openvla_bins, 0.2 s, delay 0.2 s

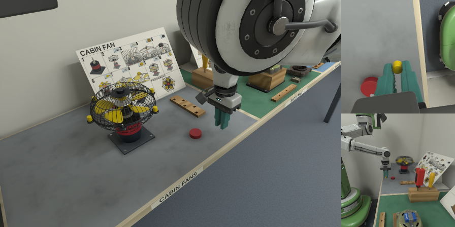R 174 33 732, 7 80 59, 63 43 -65, 13. Base. Camera 531, -7 -81 -59

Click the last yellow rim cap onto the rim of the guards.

93 120 107 128 118 121 0 128 128 128
